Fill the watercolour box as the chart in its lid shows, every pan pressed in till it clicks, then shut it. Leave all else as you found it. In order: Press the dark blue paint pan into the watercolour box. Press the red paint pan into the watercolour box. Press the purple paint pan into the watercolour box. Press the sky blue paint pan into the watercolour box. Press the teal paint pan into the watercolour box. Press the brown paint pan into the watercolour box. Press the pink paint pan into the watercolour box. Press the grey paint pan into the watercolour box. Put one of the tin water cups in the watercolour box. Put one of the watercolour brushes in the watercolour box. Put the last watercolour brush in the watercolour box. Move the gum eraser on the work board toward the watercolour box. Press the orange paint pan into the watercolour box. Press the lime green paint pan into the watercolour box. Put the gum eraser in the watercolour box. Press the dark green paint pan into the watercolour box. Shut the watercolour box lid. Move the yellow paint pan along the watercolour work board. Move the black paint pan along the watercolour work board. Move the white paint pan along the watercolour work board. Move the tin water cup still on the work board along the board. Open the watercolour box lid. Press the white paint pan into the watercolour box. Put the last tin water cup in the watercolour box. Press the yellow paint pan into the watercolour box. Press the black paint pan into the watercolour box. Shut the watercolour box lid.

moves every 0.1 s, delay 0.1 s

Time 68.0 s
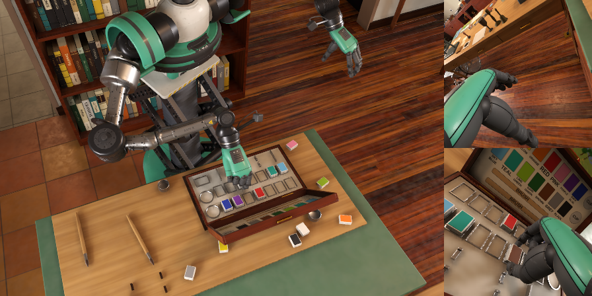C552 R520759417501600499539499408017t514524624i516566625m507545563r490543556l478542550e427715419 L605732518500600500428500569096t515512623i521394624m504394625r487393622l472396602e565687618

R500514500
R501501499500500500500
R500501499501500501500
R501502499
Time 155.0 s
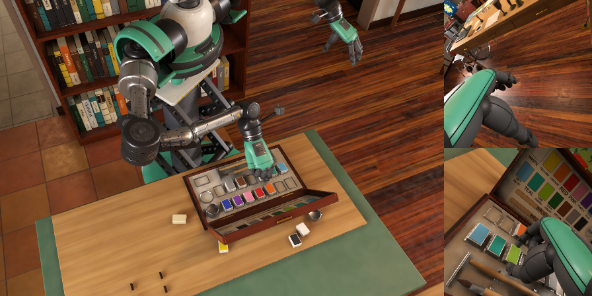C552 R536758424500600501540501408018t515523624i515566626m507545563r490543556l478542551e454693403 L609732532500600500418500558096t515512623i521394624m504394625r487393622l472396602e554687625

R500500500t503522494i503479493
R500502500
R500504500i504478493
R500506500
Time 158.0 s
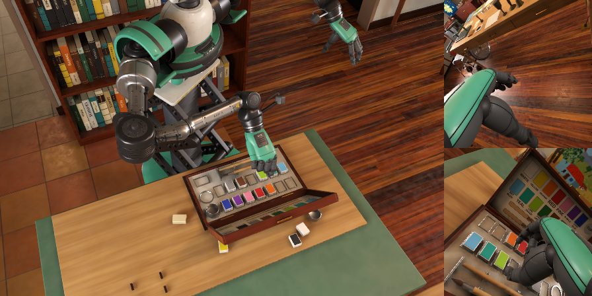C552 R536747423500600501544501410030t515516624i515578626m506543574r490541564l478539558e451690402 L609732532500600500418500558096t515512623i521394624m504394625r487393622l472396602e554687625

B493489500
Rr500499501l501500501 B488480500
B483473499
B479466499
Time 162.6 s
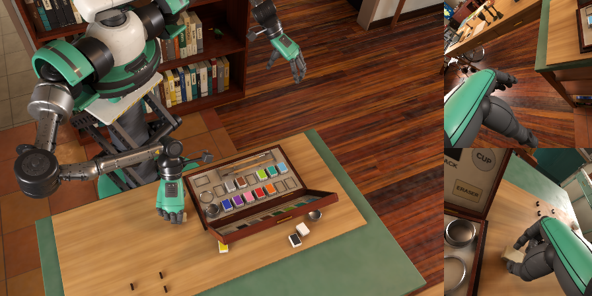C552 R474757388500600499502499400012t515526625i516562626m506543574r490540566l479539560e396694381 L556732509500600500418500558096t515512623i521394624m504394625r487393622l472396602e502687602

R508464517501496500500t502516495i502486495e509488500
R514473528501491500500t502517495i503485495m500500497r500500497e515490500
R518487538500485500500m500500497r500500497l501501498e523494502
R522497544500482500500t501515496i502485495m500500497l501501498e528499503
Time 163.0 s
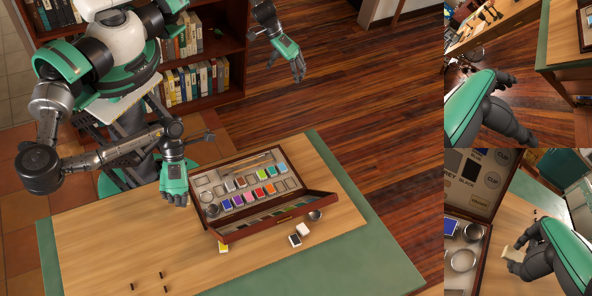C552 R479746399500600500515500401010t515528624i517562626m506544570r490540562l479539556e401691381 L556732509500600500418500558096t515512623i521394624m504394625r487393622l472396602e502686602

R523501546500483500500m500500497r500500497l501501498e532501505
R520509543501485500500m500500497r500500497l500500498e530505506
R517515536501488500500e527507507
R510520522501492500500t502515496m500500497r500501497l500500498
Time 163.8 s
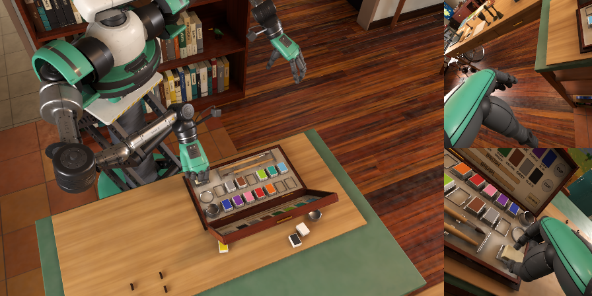C552 R489755419500600501539500408010t515528624i516562625m506544564r491541557l479541552e417695384 L556732509500600500418500558096t515512623i521394624m504394625r487393622l472396602e502687602

hold
Rr500502499l500501499
R500499500
hold
R499498500
hold
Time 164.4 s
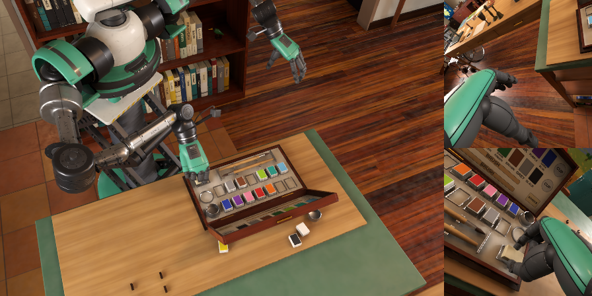C552 R489755419501600501539500408011t515528624i515562625m506545563r490543556l478542551e416695384 L556732509500600500418500558096t515512623i521394624m504394625r487393622l472396602e502687602

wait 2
R501501500
R501502501499500500500
R501503502498501500500
R501503501
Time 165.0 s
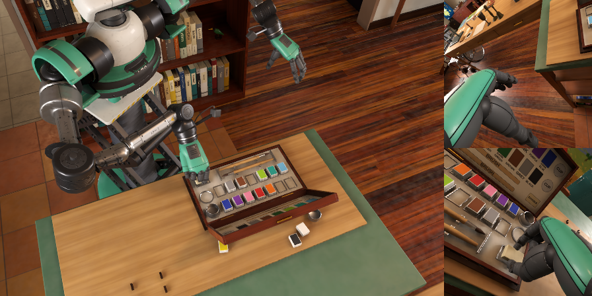C552 R489756419501600500539500408011t515528624i515562625m506545563r490543556l478542551e417695385 L556732509500600500418500558096t515512623i521394624m504394625r487393622l472396602e502687602

R501504500
R500504500
R499503500
R499503500
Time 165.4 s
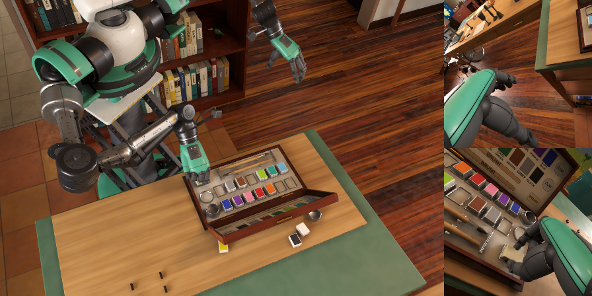C552 R489757420501600499538499408011t515527624i515562625m506545563r490543556l478542551e418696385 L556732509500600500418500558096t515512623i521394624m504394625r487393622l472396602e502687602

R500504500
R500504500
R500504500
R499499500
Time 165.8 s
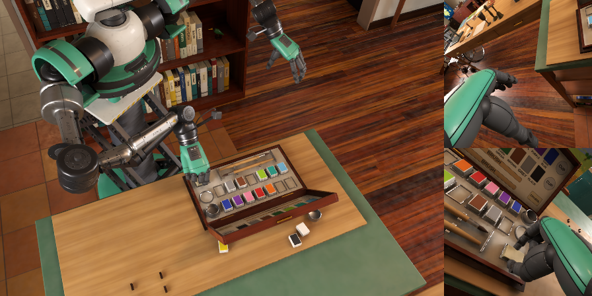C552 R489758420501600499538499408011t515528624i515562625m506545563r490543556l478542551e418697385 L556732509500600500418500558096t515512623i521394624m504394625r487393622l472396602e502686602

R499499500
hold
hold
hold
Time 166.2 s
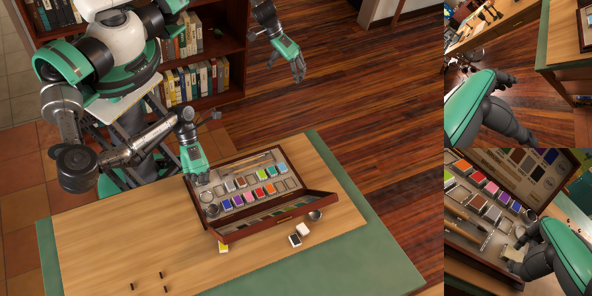C552 R489758420501600499538499408011t515528624i515562625m506545563r490543556l478542551e418697385 L557732509500600500418500558096t515512623i521394624m504394625r487393622l472396602e502687602

R500500500
Rt501508498i501493498
R500499500t499500500i500499500
Rt500499500i500501500
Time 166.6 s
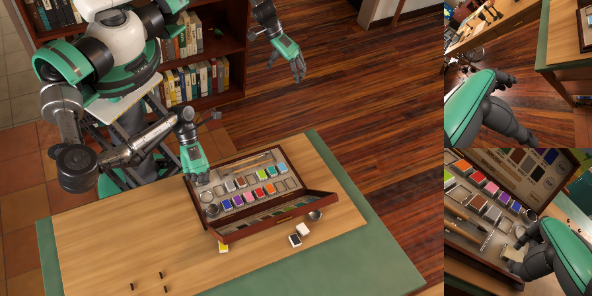C552 R489758420501600499538499408011t515527624i515562626m506545563r490543556l478542551e418697385 L556732509500600500418500558096t515512623i521394624m504394625r487393622l472396602e502687602

R500498500t500498500i500501500
Ri500502500
R500498500t501498500i500502500
R499493500t500492500i500510500m500498503r500499504l501498502
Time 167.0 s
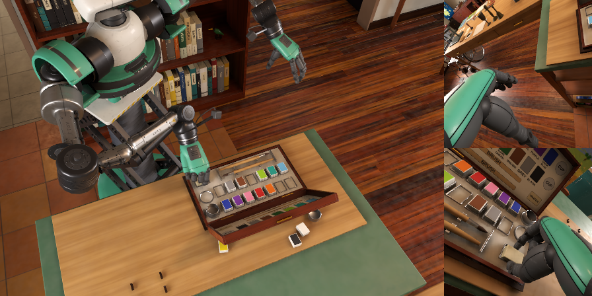C552 R489758420501600499538499408015t515525624i515564626m506545563r490543556l478542551e418696385 L556732509500600500418500558096t515512623i521394624m504394625r487393622l472396602e502687602

R499484500500499501500t500487500i500515499m500497505l500499503
R497475494500497501500t500487500i500515500m500499507r500498507l501498506
R493469483500495500500t500493500m500500506l500500504
R486473469500492500500i500504500m500501506r500500504l500499502
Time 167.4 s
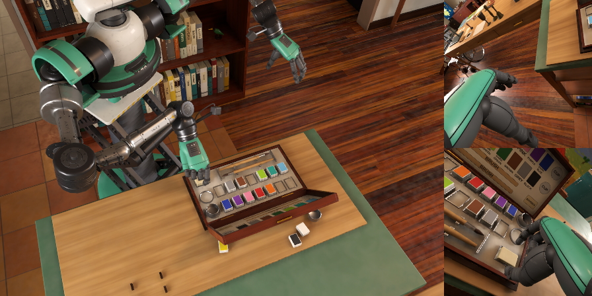C552 R488750418500600499541499409033t515512624i515579626m506543569r490541561l479540555e413692383 L557732509500600500418500558096t515512623i521394624m504394625r487393622l472396602e502687602

R480485457500488500500r500500502l500500502e441488490
R476495450501487500500r500500502e432493495
R475499448501488500500e432497501
R475500447500489500500r500499502l500500501e438499507
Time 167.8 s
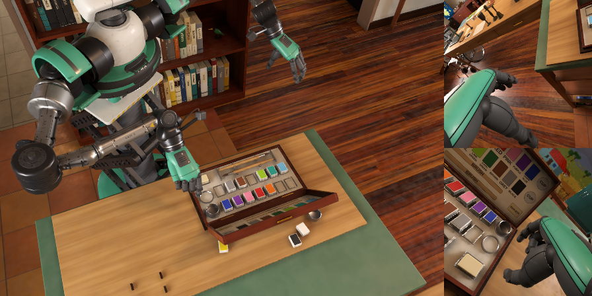C552 R480744400500600500555500416036t515511624i515581625m506543574r490541565l478540558e387689381 L556732509500600500418500558096t515512623i521394624m504394625r487393622l472396602e502686602

R475500448500489500500e444499511
R474500449500488500500m500500501e450498514
R473500449500488500500l500499501
R471499450500488500500
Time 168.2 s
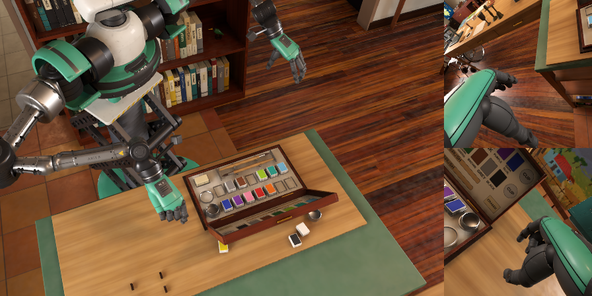C552 R470745378500600500568500427036t515511624i515582625m506543574r490540566l478540559e365689386 L556732509500600500418500558096t515512623i521394624m504394625r487393622l472396602e502687602

R469499451500488500500
R466500453500488500500
R464500455500488500500l501500500
R462500458500487500500
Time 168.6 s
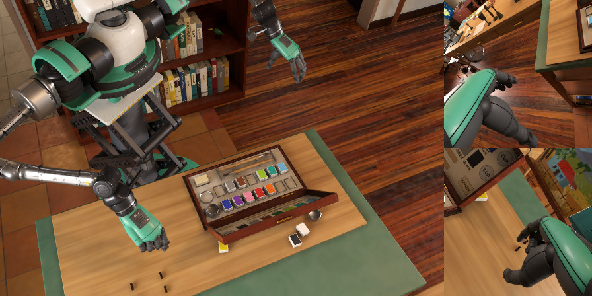C552 R456745358500600500580500440036t515511624i515582625m506543575r490540566l478539559e353689393 L556732509500600500418500558096t515512623i521394624m504394625r487393622l472396602e502687602

R460500460499486500500
R457500461499486500500
R456500463500487501500
R456500464500486501500
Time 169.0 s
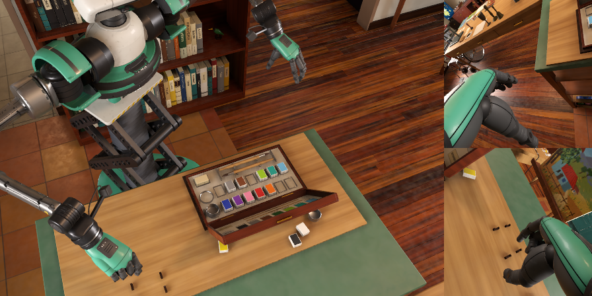C552 R439744340500600500590500456036t515511624i515582625m506543575r490540566l479539559e347689397 L556732509500600500418500558096t515512623i521394624m504394625r487393622l472396602e502687602

R456500465500485500500
R458505467500486500500
R463513471500487500500
R473520478500490501500
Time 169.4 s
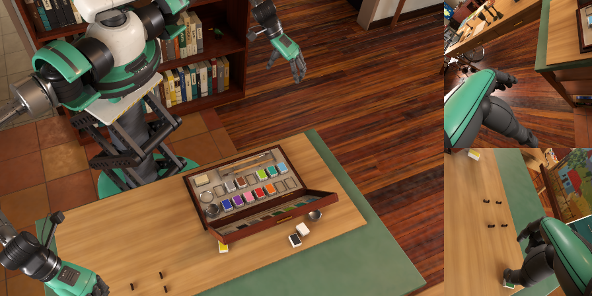C552 R421746326500600500597500475036t515511624i515582625m506543575r490540566l479539559e349689396 L556732509500600500418500558096t515512623i521394624m504394625r487393622l472396602e502687602

R486523488500494501500
R495518496
R498509499499499500500
hold
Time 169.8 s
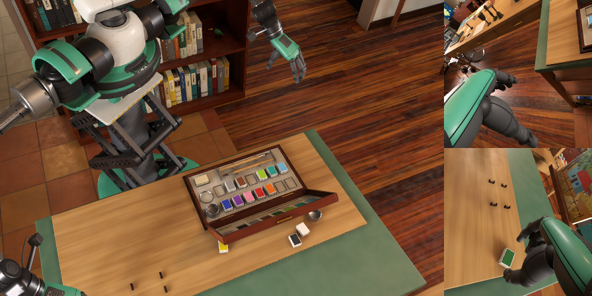C552 R416754321500600500598500482036t515511624i515582625m506543575r490540566l479539559e351690394 L556732509500600500418500558096t515512623i521394624m504394625r487393622l472396602e502687602

hold
hold
hold
hold
R501500501
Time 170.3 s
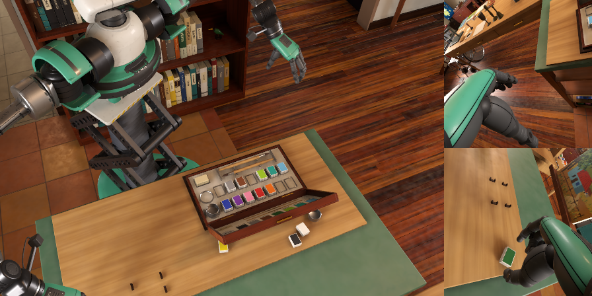C552 R416754321500600500598500482036t515511624i515582625m506543575r490540566l479539559e351690394 L556732509500600500418500558096t515512623i521394624m504394625r487393622l472396602e502687602

hold
hold
hold
R500505498t500505500i500495500
R499509497
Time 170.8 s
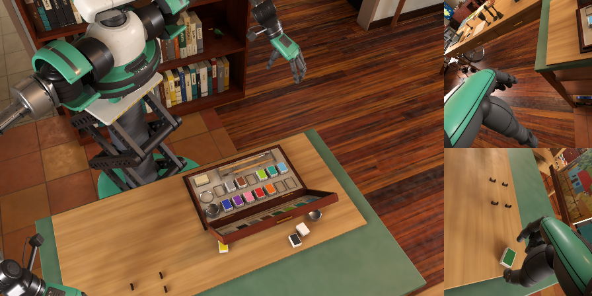C552 R416754321500600499598500482036t515512624i515581625m506543575r490540566l479539559e352690394 L556732509500600500418500558096t515512623i521394624m504394625r487393622l472396602e502687602

R499512497i500495500
R499513498t500504500i500495500
R500511499t500504500i500495500
R500507500501500500500i500495500
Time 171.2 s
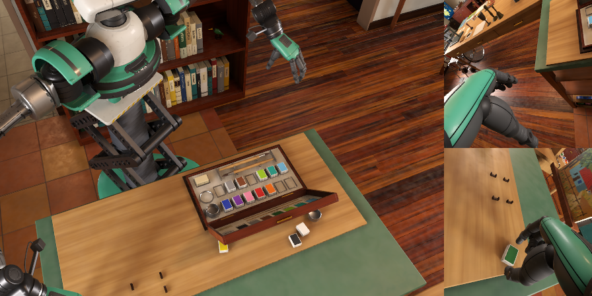C552 R416760320500600500598500482027t515517624i515575625m506543575r490540566l479539559e353690392 L556732509500600500418500558096t515512623i521394624m504394625r487393622l472396602e502687602

Rt500504500i500495500
Rt500504500i500495500
Rt500504500i500495500
R500498500t500504500i500495500
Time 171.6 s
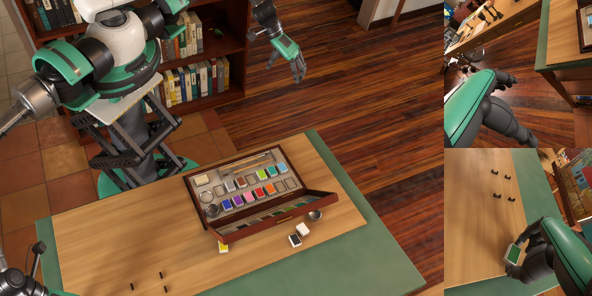C552 R416761320500600501598500482020t516521625i515569626m506543575r490540566l479539559e354690392 L556732509500600500418500558096t515512623i521394624m504394625r487393622l472396602e502687602

R500490500t500501500i500498500
R501480501500501500500t500506498i501493498m500500499r500500499l500500499
R505467505500502500500t500512497i501488496m500500497r500500497l500500497
R511459510500504500500t501515497i502486496
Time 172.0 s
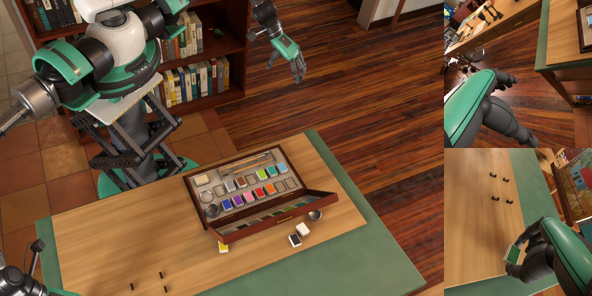C552 R416755320500600500598500481018t515522624i516567625m506543574r490540566l479539559e352689393 L556732509500600500418500558096t515512623i521394624m504394625r487393622l472396602e502687602

R522468520500508500500t501515497m500500497r500500497
R533484529500511500500m500500497r500500497l501501498e488501509
R539495535500511500500m500500497l501501498e491502506
R541498536500510500500m500500497r500500497l501501498e496500502
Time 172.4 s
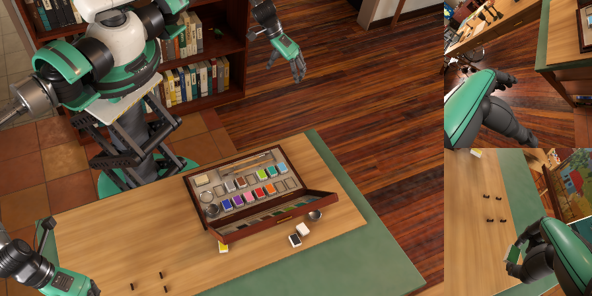C552 R426745330500600500595500470017t515523624i516567625m506543570r490540562l479540556e347689397 L556732509500600500418500558096t515512623i521394624m504394625r487393622l472396602e502687602

R542499536500510500500m500500497r500500497l500500498e501498498
R541500537500510500500e505499496
R541500538500510499500m500500497r500501497l500500498
R542500538500510499500
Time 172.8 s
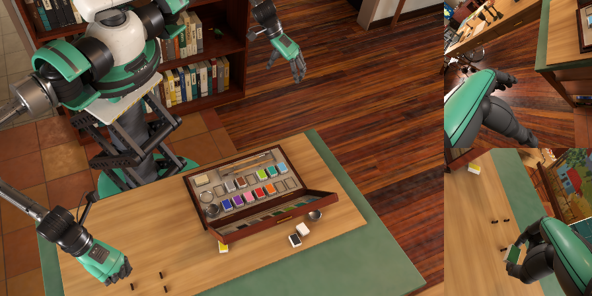C552 R444744345499600500590500457017t515523624i516567625m506543567r491540559l479540553e349689396 L556732509500600500418500558096t515512623i521394624m504394625r487393622l472396602e502687602

R542500537500510499500m500500497l500501498
R542499537500510500500m500501498r499501499
R541500537500510500500
R542499537500510499500
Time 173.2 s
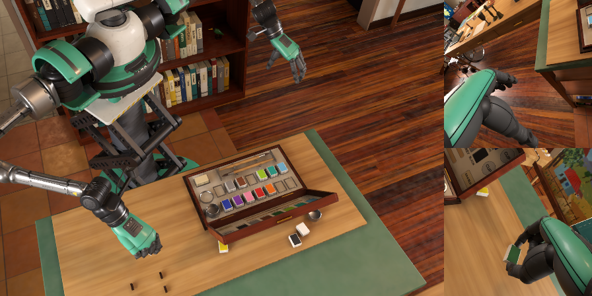C552 R461744361500600500583500444017t515523624i516567625m506544564r490541557l479541551e359689389 L556732509500600500418500558096t515512623i521394624m504394625r487393622l472396602e502687602

R542499537500510499500t502514497m500501499r500501499l500501500e540500482
R542500537500510500500e547499483
R542499537500510500500e553498485
R541500538500510500500e555498488
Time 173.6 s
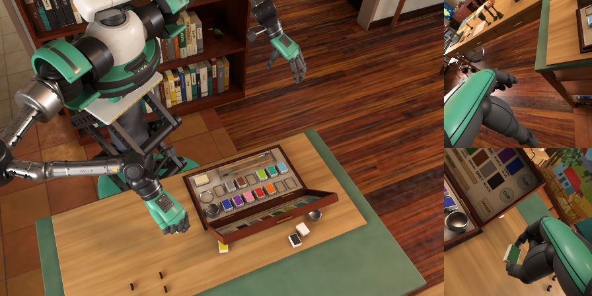C552 R479744377500600500574500433018t516523624i516567625m506545563r490542556l478542551e378689382 L556732509500600500418500558096t515512623i521394624m504394625r487393622l472396602e502686602

R541500538500510500500
R542499537500510500500
R542499537500510500500
R541500538500509500500e561500509
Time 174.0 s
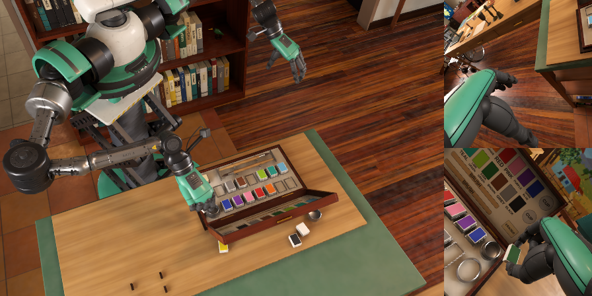C552 R496744393500600500564500423018t516523624i516567625m506545563r490542556l478542551e403689381 L557732509500600500418500558096t515512623i521394624m504394625r487393622l472396602e502687602

R541500538500509499500e561499515
R541499538499510499500
R539501537499511500500
R538502535500512500500
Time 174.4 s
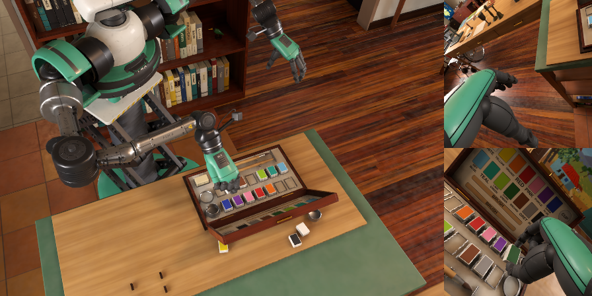C552 R513744409500600500552500415018t516523624i516567625m506545563r490542556l478542551e428690389 L556732509500600500418500558096t515512623i521394624m504394625r487393622l472396602e502687602

R534511531500510499500e545506530
R529521527500507499500e537509529
R518525517
R507523507500502499500
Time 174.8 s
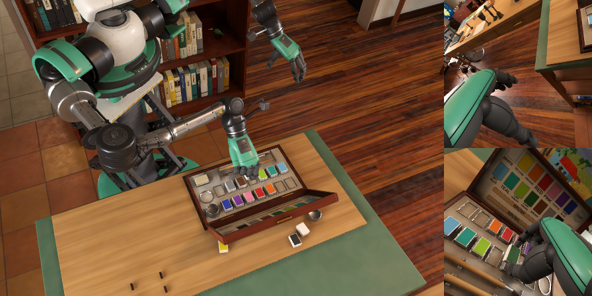C552 R527750421500600500540500408018t516523624i516567625m506545563r490542556l478542551e444693400 L557732509500600500418500558096t515512623i521394624m504394625r487393622l472396602e502687602

R501514500
hold
hold
hold
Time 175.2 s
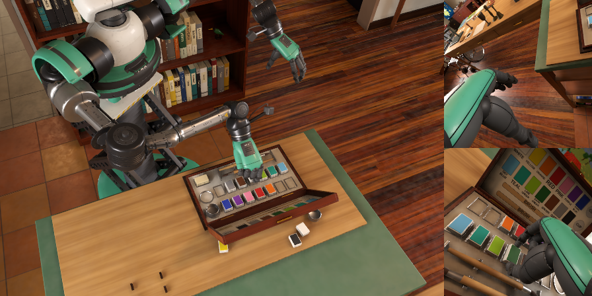C552 R528755422501600500539500408018t516523624i516567625m506545563r490542556l478542551e444695401 L556732509500600500418500558096t515512623i521394624m504394625r487393622l472396602e502687602

hold
R499501498501501501500
R499503497
R500504498
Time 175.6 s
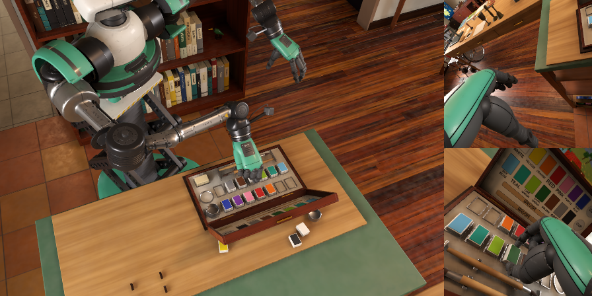C552 R527756421500600501538501408018t516523624i516567625m506545563r490542556l478542551e444696401 L556732509500600500418500558096t515512623i521394624m504394625r487393622l472396602e502687602

R500504499
R500504500
R500503500
hold
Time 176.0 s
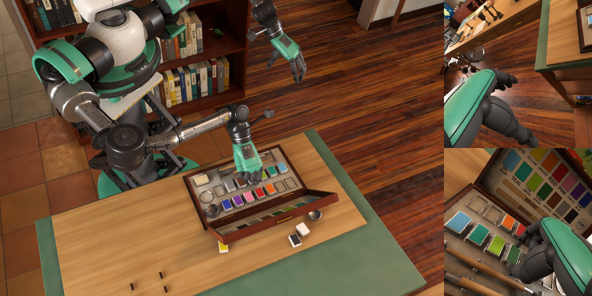C552 R528758421500600501538501408018t516523624i516567625m506545563r490542556l478542551e444697401 L556732509500600500418500558096t515512623i521394624m504394625r487393622l472396602e502687602

R500500500
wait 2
Rt503520495i502482494r500501500
R500501500t502521494i502481494
R500503500t502522494i502480493
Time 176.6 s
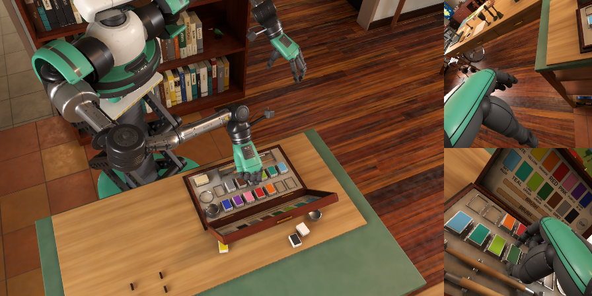C552 R528758421500600501538501408017t516523624i516567625m506545563r490542556l478542551e444697401 L556732509500600500418500558096t515512623i521394624m504394625r487393622l472396602e502687602

R499505500
R499507500
R499509500
R499511500
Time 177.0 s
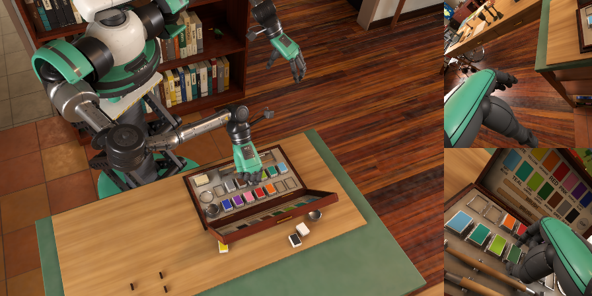C552 R528758421500600500538500408017t516524624i515567625m506545563r490543556l478542551e444697401 L556732509500600500418500558096t515512623i521394624m504394625r487393622l472396602e502686602

R499513500
R499515500
R501501499500500500500
R500500499500500501500
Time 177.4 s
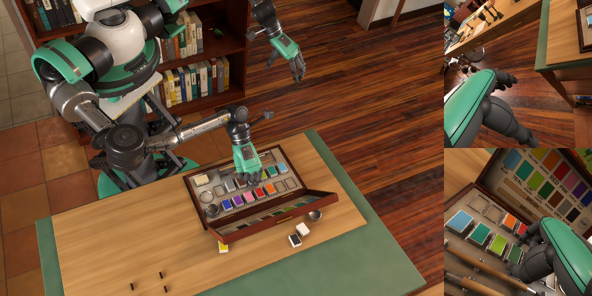C552 R528759421501600500538500408017t516524624i515567624m506545563r490543556l478542551e444698401 L556732509500600500418500558096t515512623i521394624m504394625r487393622l472396602e502687602

hold
hold
hold
hold
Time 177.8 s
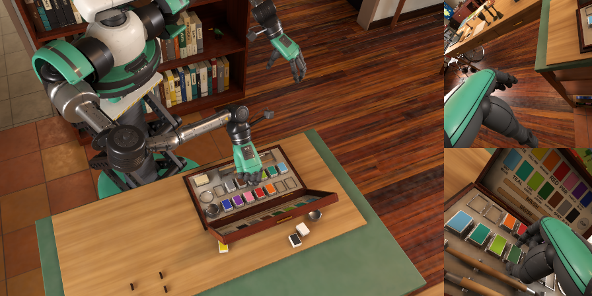C552 R528758421500600500538500408017t516524624i515567625m506545563r490543556l478542551e444698401 L556732509500600500418500558096t515512623i521394624m504394625r487393622l472396602e502687602

Rt501520495i503481495
R499501500t500510498i501491498
R499499500t501500500i500501500
R500499499t500499500
R501497498t500498500i500501500
R500489498t500498500i500502500
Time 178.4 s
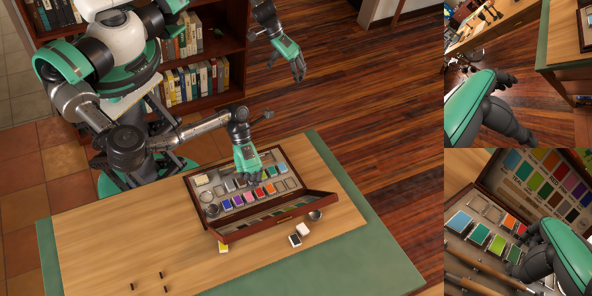C552 R528758421500600500538500408021t516521624i515568625m506545563r490543556l478542551e444697401 L557732509500600500418500558096t515512623i521394624m504394625r487393622l472396602e502687602

R500478499t500498500i500503500
R500462499501500500500t500497500i500504500m500500501
R500450500t499498500i500504500m500499505r500498504l500500503e499476497
R500444500i500504500m500499506r500499503l500498505e500472499
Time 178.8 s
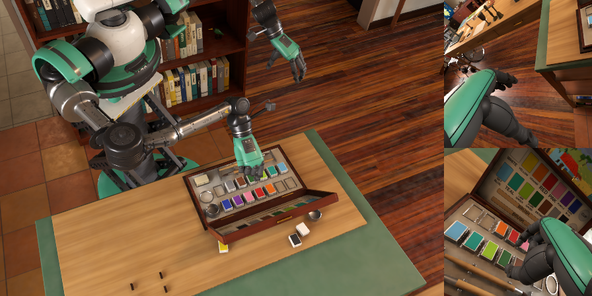C552 R528744420500600501538501408025t516518624i515572625m506545564r490542557l478542552e444691400 L557732509500600500418500558096t515512623i521394624m504394625r487393622l472396602e502687602

R500444499m500500506r500498507l500499503e500473500
R502446493m500500506l501498505
R505450485500498501500m500500505r500499505
R510463470500495501500m500499504
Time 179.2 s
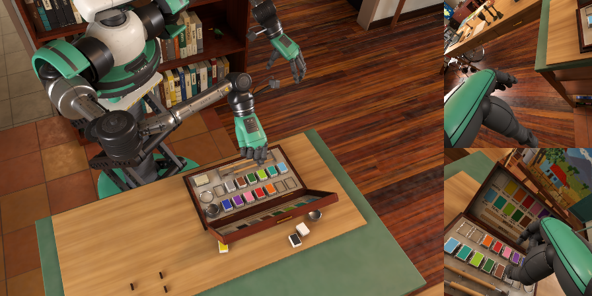C552 R529721417500600501539501408026t515518624i515575625m506544572r490540564l479539558e443681400 L556732509500600500418500558096t515512623i521394624m504394625r487393622l472396602e502687602

R513478456500491500500r500500502l500500502
R515491448500490500500l500500501
R516497446499491500500e494500495
R517501446499492499500e498499498
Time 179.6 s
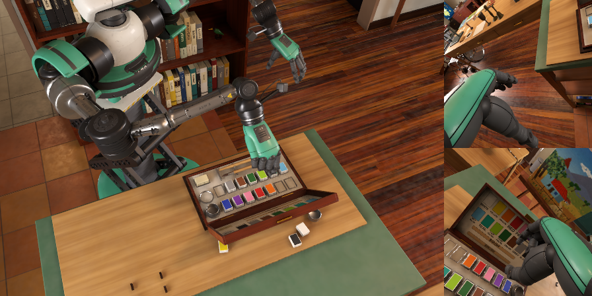C552 R535715398499600501551502414026t515518624i515575625m506543574r490540566l479539559e440679398 L556732509500600500418500558096t515512623i521394624m504394625r487393622l472396602e502687602

R517501446500491499500
R516502446500490499500
R515504449499490499500
R512508461499493499500
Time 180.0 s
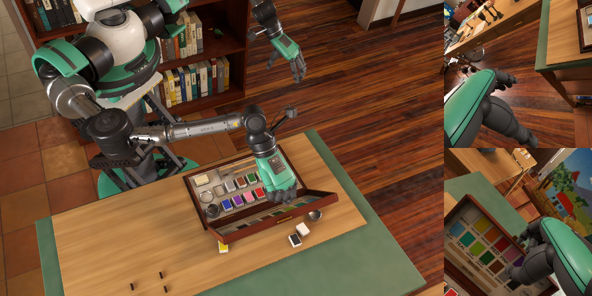C552 R542716376499600501562502422026t515518624i515575625m506543574r490540566l479539559e442680399 L556732509500600500418500558096t515512623i521394624m504394625r487393622l472396602e502686602

R508510476499496499500
R504508489
hold
hold
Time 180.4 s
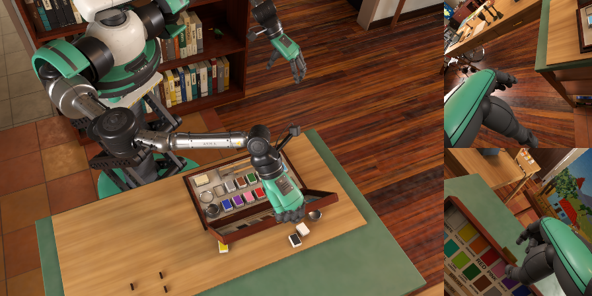C552 R544718369499600501565501424026t515518624i515575625m506543574r490540566l479539559e444682401 L557732509500600500418500558096t515512623i521394624m504394625r487393622l472396602e502686602

hold
hold
hold
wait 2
R500509500
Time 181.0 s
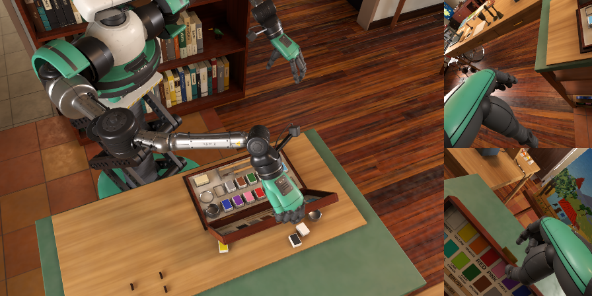C552 R544718369500600500565500424026t515518624i515575625m506543574r490540566l479539559e444682401 L556732509500600500418500558096t515512623i521394624m504394625r487393622l472396602e502686602

R500517501
R500522501
R500521501
R498518503
